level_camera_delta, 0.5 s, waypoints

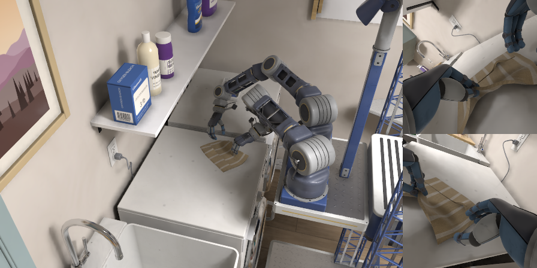R 72 1330 1592, 29 90 -31, -78 3 -63, 42, tips 13 12 104, 18 67 106, 3 67 105, -11 67 102. L 143 1335 1487, -40 92 3, 78 32 54, 0, tips 12 -35 105, 19 -42 105, 2 -39 105, -11 -38 102. Camera 1377, -1 64 77, 100 1 0

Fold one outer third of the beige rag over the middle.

R511476504493503503501t500500500i500500500m500500500r500500500 L489491493514506479500t503478490i497513494m502506496r500500500
